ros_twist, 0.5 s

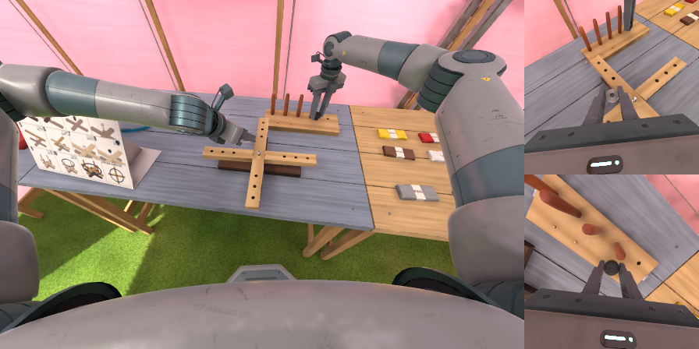R 774 -268 77, 0 0 -100, 34 -94 0, 34. L 588 28 143, 51 -43 -74, -65 -76 0, 28. Base. Camera 128 -2 586, 56 -2 -83, -4 -100 0

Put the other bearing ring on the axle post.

right_twist: {linear: {x: 0.000, y: 0.000, z: 0.000}, angular: {x: 0.00, y: 0.00, z: 0.00}}
right_gripper: {position: 0.000}
left_twist: {linear: {x: -0.062, y: -0.055, z: -0.008}, angular: {x: 0.00, y: 0.00, z: 0.00}}
left_gripper: {position: 0.019}
cmd_vel: {linear: {x: 0.000, y: 0.000}, angular: {z: 0.000}}
